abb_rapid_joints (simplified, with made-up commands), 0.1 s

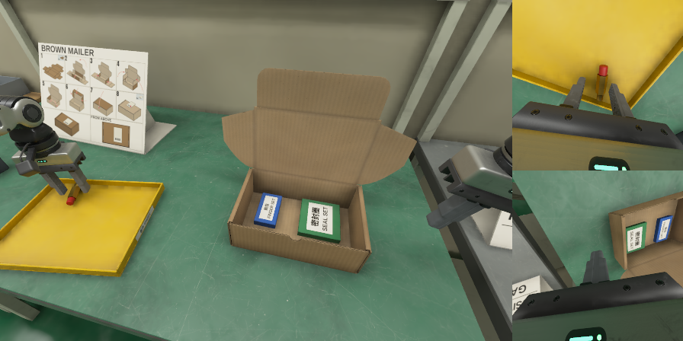R joints 102 66 -97 119 100 -77 55, 396 -220 152, 9 23 -97, 3 97 24, 0. L joints 87 73 -103 68 95 -76 13, 428 550 31, -1 0 -100, -33 94 0, 45. Torso joints 367. Base. Head 11 41. Camera 123 17 448, 74 15 -66, 20 -98 0
T_ROB_R: MoveAbsJ [101.9,66.1,-97.2,119.2,100.0,-76.9,54.8], v10, fine, tool0;
T_ROB_R: g_MoveTo 0.0;
T_ROB_L: MoveAbsJ [87.0,73.3,-102.7,67.9,95.3,-75.6,13.4], v10, fine, tool0;
T_ROB_L: g_MoveTo 44.6;
Set_torso [367.0];
Set_base [0.0,0.0,0.0];
Set_head [11.5,41.3];

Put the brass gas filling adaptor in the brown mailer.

T_ROB_L: MoveAbsJ [85.4,73.0,-102.8,67.6,95.5,-73.8,13.4], v100, fine, tool0;
Set_base [0.1,0.0,0.0];
